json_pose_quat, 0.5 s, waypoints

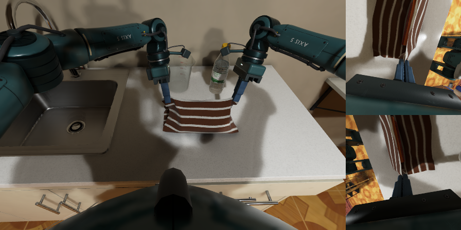R 526 -214 1029, -31 20 -93, 95 0 -31, 2. L 524 19 1023, -32 -18 -93, -95 1 32, 2. Base. Head 0 48. Camera 108 0 1402, 67 0 -74, 0 -100 0
{"right": {"position": [0.526, -0.214, 1.029], "rotation": [0.180, -0.707, -0.682, 0.043], "gripper": 0.002}, "left": {"position": [0.524, 0.019, 1.023], "rotation": [0.179, 0.703, -0.687, -0.053], "gripper": 0.002}, "base": [0.000, 0.000, 0.000], "head": [0.002, 0.838]}

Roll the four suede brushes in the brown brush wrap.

{"right": {"position": [0.534, -0.214, 1.022], "rotation": [0.176, -0.708, -0.683, 0.041], "gripper": 0.003}, "left": {"position": [0.532, 0.018, 1.017], "rotation": [0.176, 0.703, -0.687, -0.050], "gripper": 0.003}, "head": [0.002, 0.836]}
